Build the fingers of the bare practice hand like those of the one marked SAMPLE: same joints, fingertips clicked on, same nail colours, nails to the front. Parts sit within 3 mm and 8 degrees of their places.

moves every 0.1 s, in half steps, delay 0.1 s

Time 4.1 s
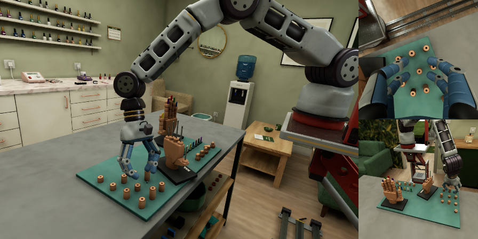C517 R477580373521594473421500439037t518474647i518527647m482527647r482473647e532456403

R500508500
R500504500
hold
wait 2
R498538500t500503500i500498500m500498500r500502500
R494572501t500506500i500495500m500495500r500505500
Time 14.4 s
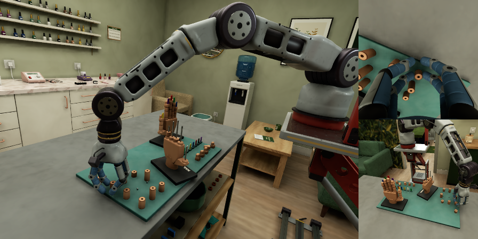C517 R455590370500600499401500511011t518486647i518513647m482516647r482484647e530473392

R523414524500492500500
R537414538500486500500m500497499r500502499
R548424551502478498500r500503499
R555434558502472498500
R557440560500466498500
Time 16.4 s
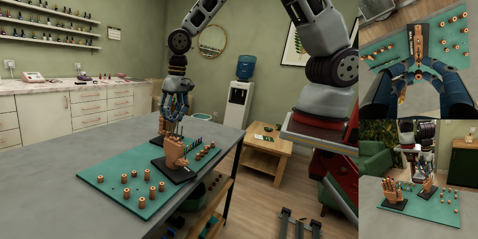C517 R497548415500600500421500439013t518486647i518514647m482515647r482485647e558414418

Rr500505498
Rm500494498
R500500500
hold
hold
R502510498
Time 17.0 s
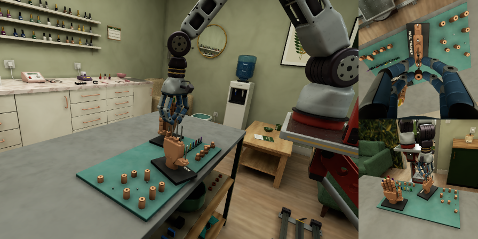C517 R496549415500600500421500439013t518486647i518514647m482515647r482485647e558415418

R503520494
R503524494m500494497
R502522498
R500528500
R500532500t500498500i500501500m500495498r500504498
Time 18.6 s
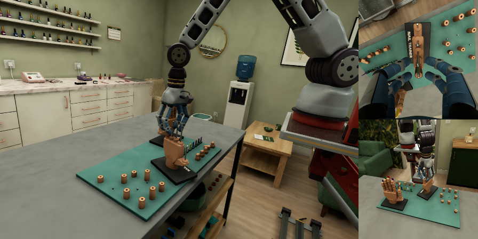C517 R497556415500600500421500439030t518477647i518523647m482523646r482477646e554418417

R519422508496514500500t500504500i500496500m500497500r500503500
R527442511494526501500t500506500i500494500m500495500r500504500
R532472514492534501500r500504500
R530494513492536503500t500503500i500496500m500496500r500504500
R528510513490536503500t500504499i500494498m500495499r500505499
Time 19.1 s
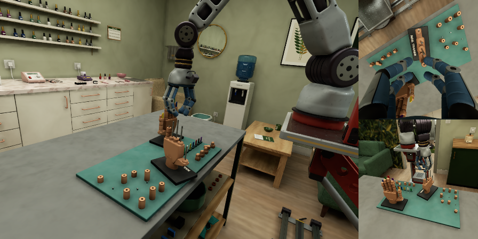C517 R503541417498600495411496455020t518483647i518518647m482519646r482481646e567407421

R525516511490538501500t500501500i500499500m500499500r500501500
R523522511492538501500m500499500r500501500
R521526512492538501500
R523528511492536501500t500499500
R521528512492536503500
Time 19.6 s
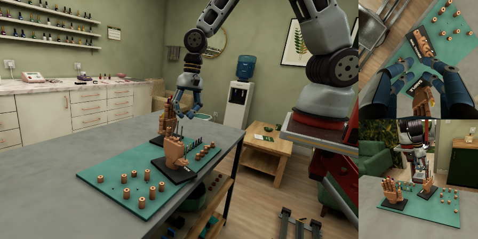C517 R508545420494599490402493484016t518484647i518516647m482516646r482483646e567407424

R521530510494536503500
R521532512492536501500
R522536514492536501500
R524536513492538501500
R525542511494538501500
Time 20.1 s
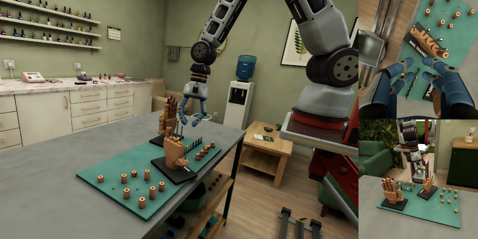C517 R514554423488598485402491520017t518483647i518516647m482516646r482483646e565409428

R528546515494536501500
R528550515494532503500
R524548513496526502500
R519544510500520500500
R519544508500518500500
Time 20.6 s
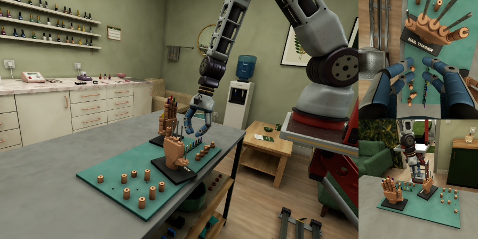C517 R520565426483597484411492544017t518483647i518516647m482516646r482483646e560414432

R517546506502516500500
R515550506504510500500
R513552505506506499500
R509546505506504499500
R504536504
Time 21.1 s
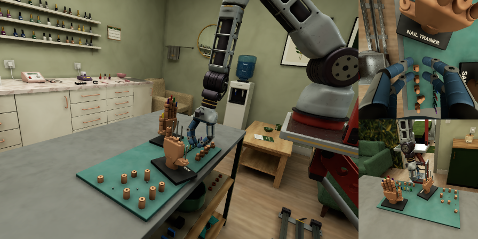C517 R524578428482598489417491554017t518483647i518516647m482516646r482483646e550425433

R500524502
R500514500502500500500
R500506500
hold
R500502500
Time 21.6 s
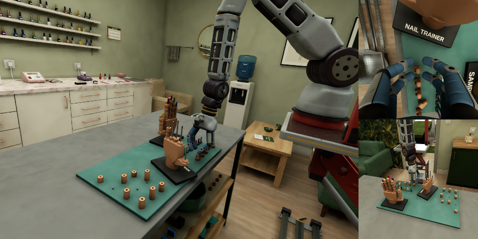C517 R524583428482598491417490554017t518483647i518516647m482516646r482483646e547428433

hold
hold
hold
R498520500500498502500
R498538498t500502500i500498500m500499500r500501500
R498538500t500505500i500495500m500496500r500504500
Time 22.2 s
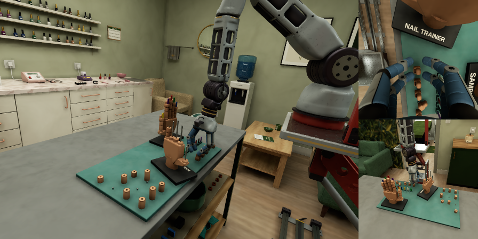C517 R524587428482598491416489554017t518484647i518516647m482516646r482484646e545431433

R498520500
R498508500t500505500i500495500m500496500r500504500
Rt500505500i500494500m500501500r500499500
Rt500505500
Rt500505500i500494500
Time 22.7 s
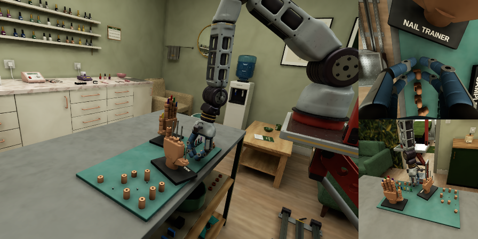C517 R524590428482598491416489554003t518491647i518509647m482514647r482485647e543434433

Rt500501500i500498499m500498500r500502500
R500498500t500503498i500494497m500492498r500507498
R500494500
R500488500t500504498i500493497m500492498r500508498
R500482500t500503499i500495498m500495498r500507498
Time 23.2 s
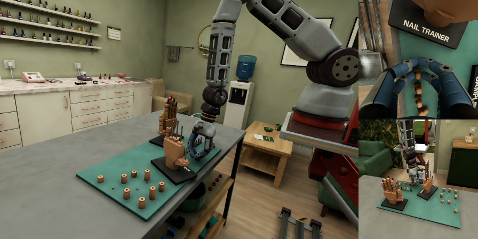C517 R524589428482598491416489554000t518493646i518506646m482513646r482485647e543434433

R498466500r500507498
R496444498498498500500
R492434497496492500500
R487438495496488500500
R485448494496484502500
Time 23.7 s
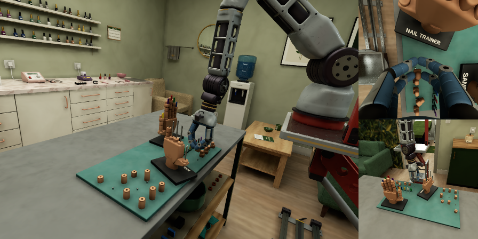C517 R523577428482598489415490551000t518493646i518506646m482513646r482486647e550424433

R485450492496482502500
R483454490496476500500t500502499i500496499
R479456490498470500500
R479460488500464502500
R481464488500462502500i500496498
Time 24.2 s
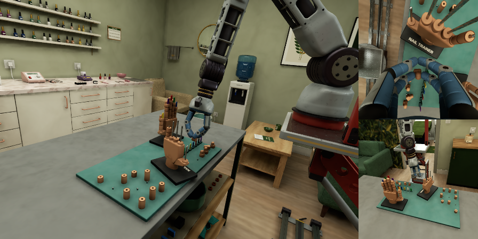C517 R518564425483597483405489530000t518493646i518506647m482513646r482486647e560414431

R481468490500462500500
R481472492500462500500
R481476492502460502500
R481478492502460502500
R481478492502460500500
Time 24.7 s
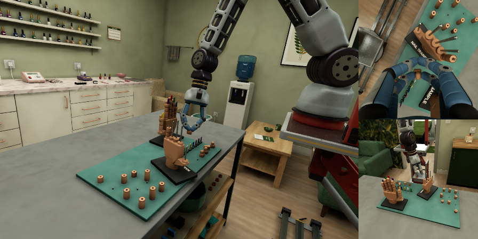C517 R514557423488597479401488499000t518493646i518506646m482513646r482486647e562412430

R481478490502462500500
R479478490502462502500
R479478490502462502500
R479478492502460500500
R477476491502460500500
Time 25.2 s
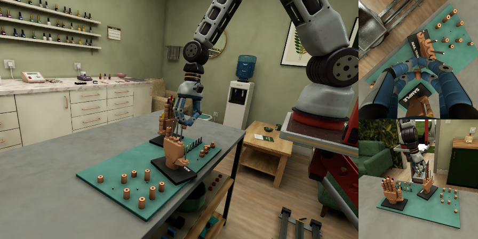C517 R508551420496598479408488463000t518493646i518506646m482513646r482486647e563411428

R475476491500464500500
R475476491500468500500
R477480493502476500500
R481484492502484500500
R485490496500492500500
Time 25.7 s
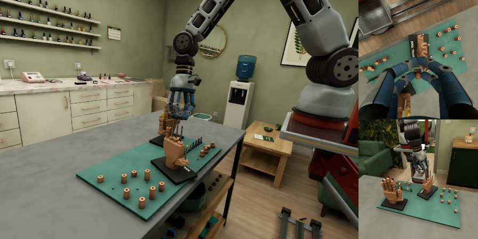C517 R503546418501598480420489442000t518493646i518506646m482513646r482486647e562411426

R490494497500496500500
R494496499
hold
hold
Ri500497499
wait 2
Ri500497498
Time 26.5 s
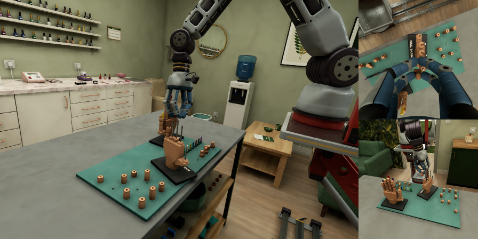C517 R501545418502598480421489439000t518493646i518506646m482513646r482486647e561412426

hold
hold
hold
hold
hold
hold
hold
hold
hold
hold
hold
hold
hold
hold
hold
hold
hold
Ri500496499
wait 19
R494502497502500496500
R487506491505500491500
R476512485510500485500
R474514481514500482500
R476510487511500487500
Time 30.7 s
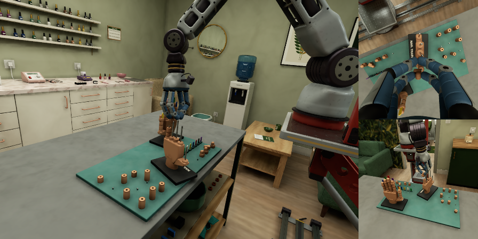C517 R498546416509598485421498439000t518493646i518506646m482513646r482486647e558415424

R489506493505500493500
R496506498
R500510498
R500508500
R500506500
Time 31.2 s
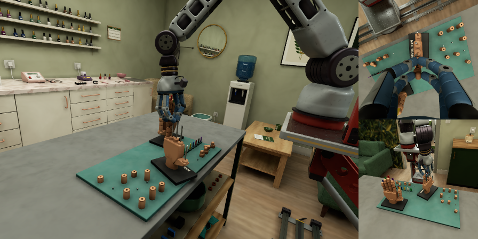C517 R496549414514598488421504439000t518493646i518506646m482513646r482486647e553419421

R500504500
hold
hold
hold
R498508498
R496512496
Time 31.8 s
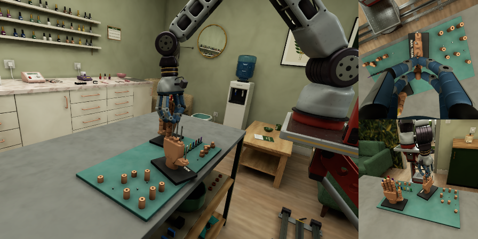C517 R496549414514598488421504439000t518493646i518506646m482512646r482486647e553419421

R495516495
R495516495
R496520496
R498524496
R498526496
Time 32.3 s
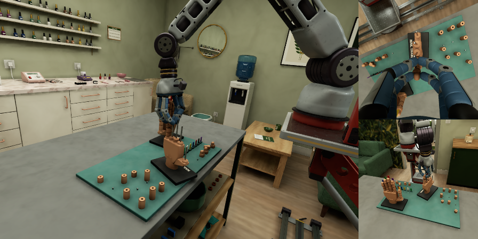C517 R496551414514598489420505440000t518493646i518506646m482510645r482482646e552421421

R498526496498498500500
R496530496
R497532494m500498500
hold
R498528496
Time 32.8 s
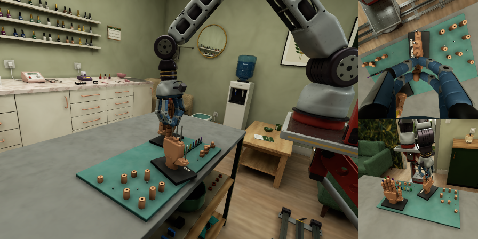C517 R496552414514599491420506440000t518493646i518506646m482510645r482482644e551422420

R500516498
R502506500
R502498502
R502496502
R502496502
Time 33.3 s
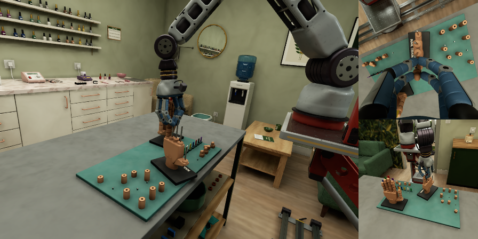C517 R496551414514598490421505439000t518493646i518506646m482512647r482485646e552421421

hold
hold
hold
R498500498
hold
R496498498
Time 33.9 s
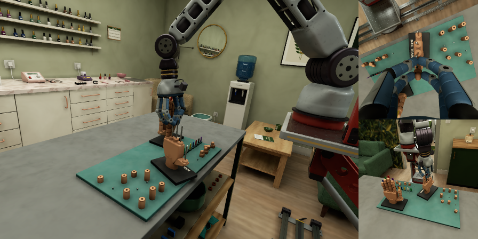C517 R496551414514598489421504439000t518493646i518506646m482513647r482486647e552420421

R496498498
R496500496
R496500496
R496504496
R496508496
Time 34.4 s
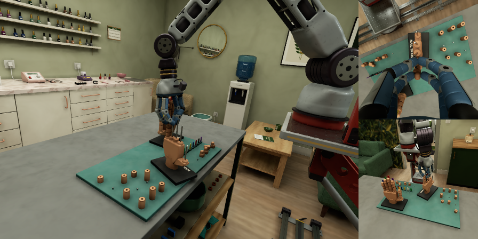C517 R495550414514598489421504439000t518493646i518506646m482511646r482484647e552421421

R496514496
R498518496
R498522496
R498526496
R498530496
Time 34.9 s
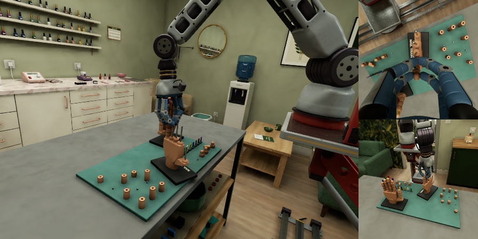C517 R495551414514598490421505439000t518493646i518506646m482510646r482482646e552421421

R500534496
hold
R500530498
R500518500r500510501
R502506502
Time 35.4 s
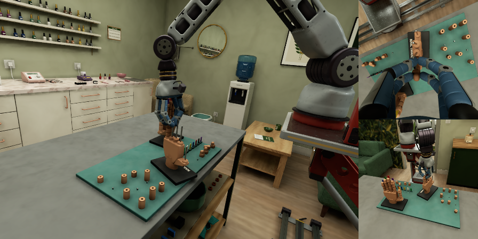C517 R495552414514599491421506440000t518493646i518506646m482510646r482482644e551421420

R504498504
R504496504
R504496502i500497498
hold
Rr500506498
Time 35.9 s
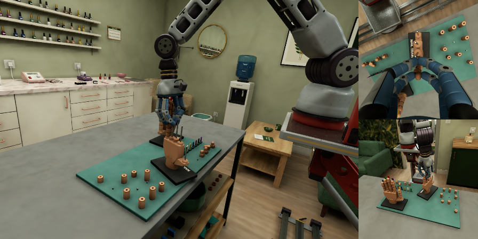C517 R496551414514598489421505439000t518493646i518506646m482513647r482486647e552420421

hold
hold
R500496500
R500492500
R500484500t500500499i500499499m500495498r500505498
R500478500t500496500i500504500m500497499r500503499
